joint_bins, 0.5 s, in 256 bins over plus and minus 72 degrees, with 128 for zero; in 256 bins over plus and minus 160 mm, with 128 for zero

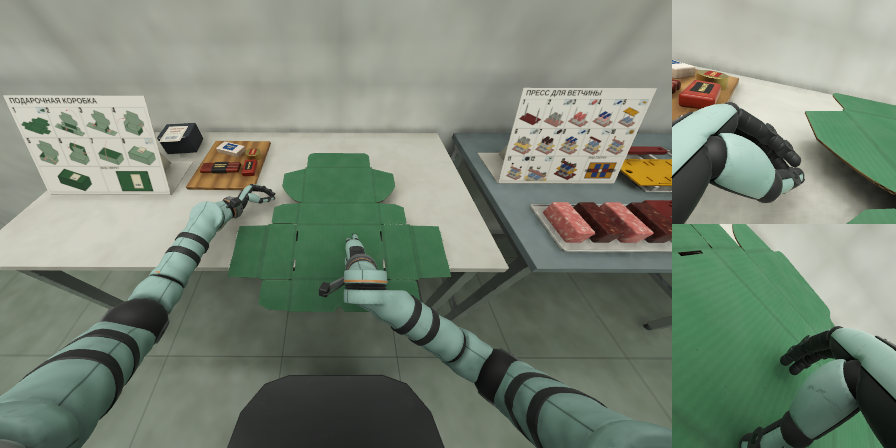R joints 28 16 -47 117 14 -105 89, 453 -41 821, 27 0 -96, 96 -1 27, 70, tips 13 -2 104, 18 81 105, 4 81 105. L joints 41 28 -11 56 103 -36 9, 681 210 828, 28 -84 -47, -96 -25 -12, 1, tips 13 -34 103, 17 -47 104, 4 -49 105. Torso joints 229. Base. Head 0 43. Camera 149 1 1347, 63 0 -78, 0 -100 0

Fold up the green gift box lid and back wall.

128 128 128 128 128 128 128 224 128 128 128 128 128 128 128 128 128 128 128 128 128 128 128 128 22 128 131 129 128 128 128 128 128 128 128 128 128 128 128 128
